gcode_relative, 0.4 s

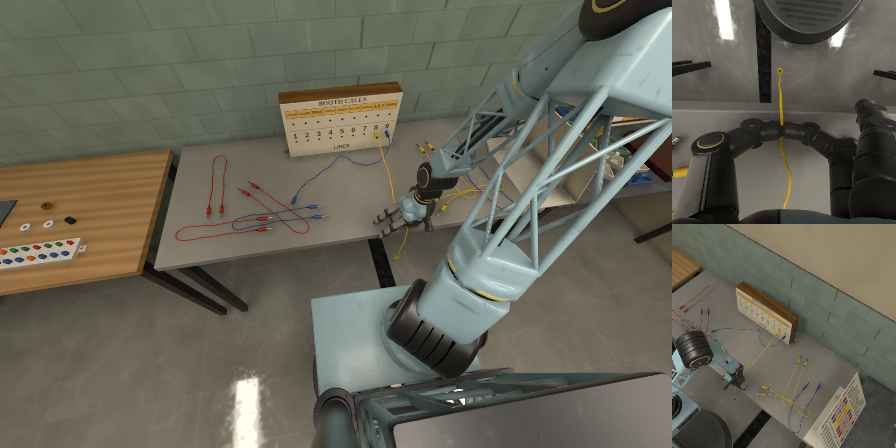R 439 -130 12, 5 6 -100, -3 100 6, 0, tips 0 -13 157, 30 100 174, 0 6 159, -30 101 174. Base. Camera 8 193 781, 52 -8 -85, -14 -99 0

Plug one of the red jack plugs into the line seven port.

G91 G1 X18.8 Y1.9 Z50.4 A3.5 B0.1 C0.0 S0.0
M100 (index) 0.0 -5.1 1.8
M100 (ring) 0.0 -4.3 1.0
